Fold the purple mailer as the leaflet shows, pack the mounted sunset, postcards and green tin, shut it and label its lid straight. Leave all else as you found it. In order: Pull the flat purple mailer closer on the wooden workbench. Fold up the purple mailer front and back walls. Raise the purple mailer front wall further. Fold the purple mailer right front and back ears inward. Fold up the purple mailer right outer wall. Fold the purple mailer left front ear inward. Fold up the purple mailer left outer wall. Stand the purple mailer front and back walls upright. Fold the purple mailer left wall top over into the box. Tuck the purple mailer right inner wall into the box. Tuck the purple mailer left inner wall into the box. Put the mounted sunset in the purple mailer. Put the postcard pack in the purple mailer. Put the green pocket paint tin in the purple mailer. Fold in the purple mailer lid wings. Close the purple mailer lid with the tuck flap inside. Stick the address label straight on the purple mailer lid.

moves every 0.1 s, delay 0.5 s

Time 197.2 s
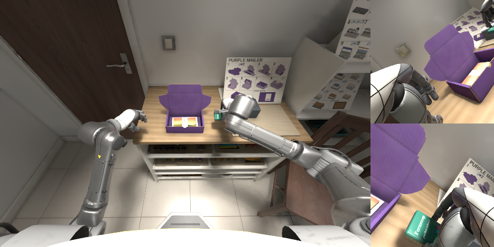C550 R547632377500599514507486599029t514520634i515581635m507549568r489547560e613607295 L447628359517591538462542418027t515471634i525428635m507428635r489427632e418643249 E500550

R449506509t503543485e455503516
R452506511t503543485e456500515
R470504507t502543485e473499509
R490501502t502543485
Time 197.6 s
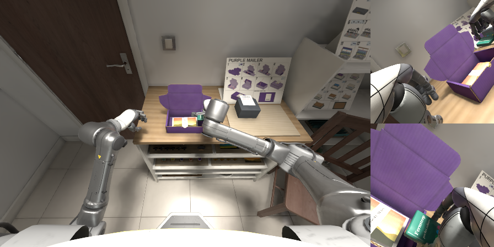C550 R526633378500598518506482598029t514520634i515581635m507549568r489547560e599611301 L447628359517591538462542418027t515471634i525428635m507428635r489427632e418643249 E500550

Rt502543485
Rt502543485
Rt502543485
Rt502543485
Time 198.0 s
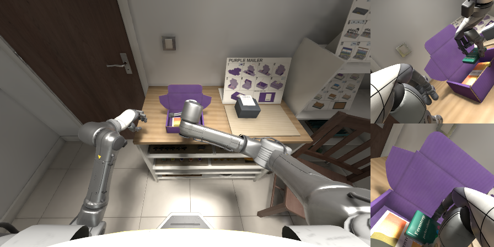C550 R504636382501598520506480598029t514520634i515581635m507549568r489547560e580613309 L447628359517591539462542418027t515471634i525428635m507428635r489427632e419643249 E500550

R501499499t502543485
R502499499t502543485
Rt502543485
Rt502543485
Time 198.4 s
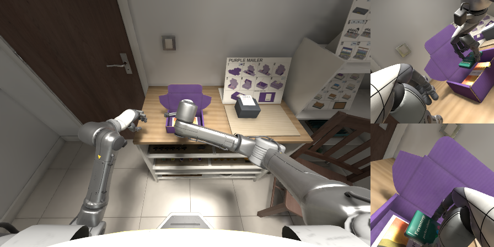C550 R501637383500598520506480598029t514520634i515581635m507549568r489547560e577613309 L447628359517591539462542418027t515471634i525428635m507428635r489427632e418643249 E500550

Rt502543485
Rt502543485
R501504501t502543485 L500499503498503498500t500501500i500499500m500499500r500499500
R501515506498500500500t501543485 L498498513495509495500
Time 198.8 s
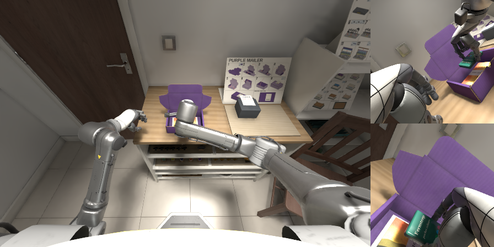C550 R502637383500598521506480598029t514520634i515581635m507549568r489547560e578613309 L447628359517591538462542418027t515471634i525428635m507428635r489427632e419643249 E500550

R501523511493500500500t501543485i508452480 L496498521492513493500i500498500m500498500
R500522513488499500500t501543485 L494498524491514491500t500501500m500499500r500499500
R501518511488499500500t502543485 L494497525491513490500t500502500i500498500m500498500r500498500
R501516505490500500500t501543485 L495495526490512490500e485480541
R501513500494501501500t501543485 L496494529489510489500t500502500i500498500m500498500r500498500
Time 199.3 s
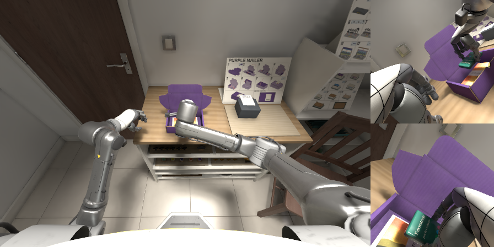C550 R502638383500598521506479598029t514520634i515581635m507549568r489547560e578613309 L447628360519591537461542418028t515471634i525428636m507427635r489427632e417642251 E500550

R502505499498500501500t502543485 L497494534488507488500
Rt502543485 L499494538488504488500t500502500i500498500m500498500r500498500
Rt502543485 L503493541488501487500
Rt502543485 L508492544489497487500t500502500i500498500m500498500r500498500
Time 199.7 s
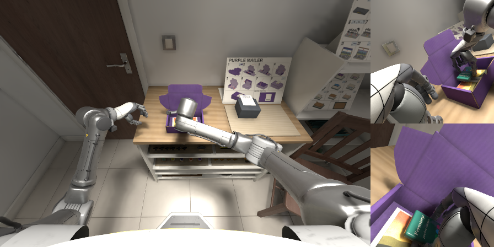C550 R502648388500600506505494600029t514520634i517581635m507549568r489547560e574612310 L446628369536591520450537422031t515473634i525426636m507426635r489425632e405635265 E500550

Rt502543485 L514491547490494488500i500499500
Rt502543485 L519491548492491488500i500499500
Rt502543485 L521491547493490488500t500501500
Rt502543485 L517493537494491491500
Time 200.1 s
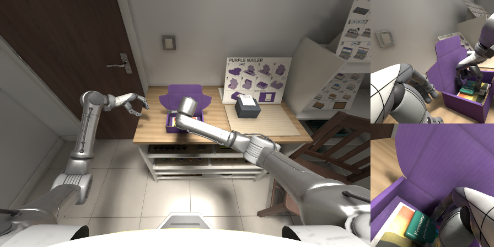C550 R502651388500600500505500600029t514520634i517581635m507549568r489547560e573612311 L445626383553585498446532422035t514475634i525424636m507424635r489423632e403625285 E500550

Rt502543485 L510496518
Rt502543485
Rt502543485
Rt502543485
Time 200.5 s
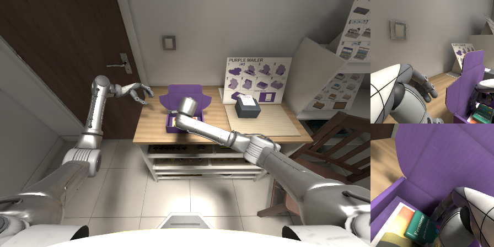C550 R502651388500600500506500600029t514520634i517581635m507549568r489547560e573612310 L451622404570571489458528414038t514476634i525422636m507422635r489421632e411614303 E500550

Rt502543485
Rt502543485
Rt503543485 L502499500
Rt503543485
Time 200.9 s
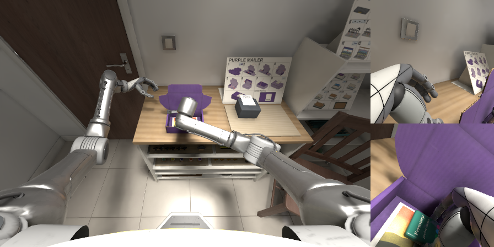C550 R502651387500600500506500600029t514520634i517581635m507549568r489547560e573612310 L456620414576564490466526410039t514477634i525422636m507422635r489421632e416609310 E500550

Rt503543485
Rt503543485
Rt503543485
Rt503543485 L503499499
